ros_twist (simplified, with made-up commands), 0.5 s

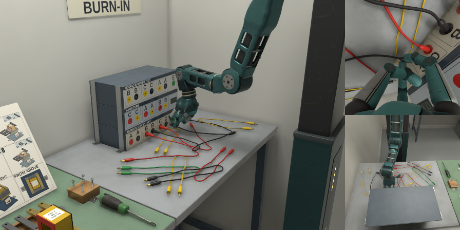R 487 -87 889, 46 0 -89, 89 0 46, 19, tips 0 30 106, 10 6 150, -10 6 150. Base. Camera -316 1080 1441, 54 -77 -34, -82 -58 -1

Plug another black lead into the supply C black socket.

twist: {linear: {x: 0.016, y: 0.002, z: 0.001}, angular: {x: 0.01, y: 0.06, z: 0.00}}
gripper: {position: 0.019}
thumb: {thumb_x: 0.000, thumb_y: 0.000, thumb_z: 0.000}
index: {index_x: 0.000, index_y: 0.000, index_z: 0.000}
middle: {middle_x: 0.000, middle_y: 0.000, middle_z: 0.000}
cmd_vel: {linear: {x: 0.000, y: 0.000}, angular: {z: 0.000}}
